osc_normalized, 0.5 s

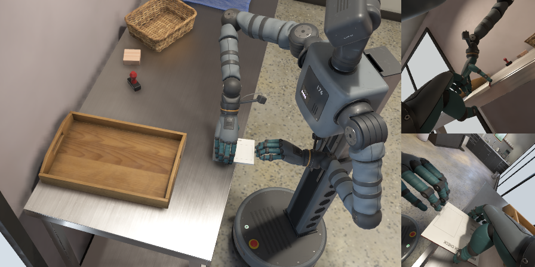R 321 -63 16, -2 3 -100, 40 92 2, 96, tips 15 -12 123, 20 99 125, 4 100 125, -13 97 121, -27 92 108. L 219 -16 14, 78 -34 -53, -48 21 -85, 45, tips 15 -17 125, 21 -77 126, 4 -77 125, -13 -78 122, -28 -79 109. Camera 749 701 1252, -23 -55 -80, -95 31 5

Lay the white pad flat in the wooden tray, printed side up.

[-0.001, 0.002, -0.002, 0.000, 0.000, 0.000, -0.71, 0.000, -0.039, -0.008, 0.000, 0.020, -0.006, -0.001, 0.007, -0.004, -0.001, 0.005, -0.006, 0.005, -0.015, 0.011, 0.052, -0.022, -0.011, -0.017, -0.037, 0.000, 0.21, -0.003, -0.035, -0.008, 0.000, 0.019, 0.000, 0.000, 0.012, -0.002, 0.000, 0.044, 0.000, 0.000, 0.038, 0.000]
